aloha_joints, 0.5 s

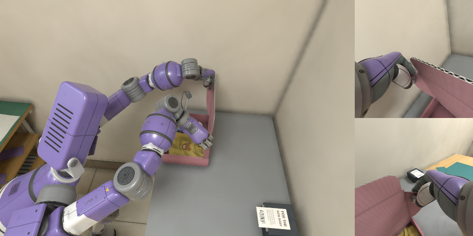R joints 151 -13 -88 58 61 -102 136, 640 133 238, 51 26 -82, 47 -88 2, 0, tips 13 40 123, 20 50 123, 4 56 125, -13 62 121. L joints 140 46 -68 64 44 -95 62, 683 428 241, 20 3 -98, -57 -81 -14, 0, tips 13 -45 121, 21 -53 124, 5 -64 126, -13 -55 122. Torso joints 241. Base. Camera 480 -444 1002, 4 67 -74, 100 -5 1
[2.441, 0.800, -1.195, 1.118, 0.775, -1.659, 1.082, 0.00, 0.013, -0.045, 0.121, 0.021, -0.053, 0.124, 0.005, -0.064, 0.126, -0.013, -0.055, 0.122, 2.641, -0.230, -1.534, 1.004, 1.059, -1.778, 2.381, 0.00, 0.013, 0.040, 0.123, 0.020, 0.050, 0.123, 0.004, 0.056, 0.125, -0.013, 0.062, 0.121, 0.241, 0.000, 0.000, 0.000]

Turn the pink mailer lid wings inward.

[2.442, 0.789, -1.192, 1.122, 0.762, -1.715, 1.153, 0.00, 0.024, -0.075, 0.103, 0.020, -0.035, 0.115, 0.005, -0.048, 0.119, -0.013, -0.055, 0.122, 2.646, -0.275, -1.532, 0.941, 1.064, -1.808, 2.391, 0.00, 0.023, 0.074, 0.105, 0.019, 0.033, 0.114, 0.005, 0.044, 0.118, -0.012, 0.057, 0.119, 0.241, 0.000, 0.000, 0.000]
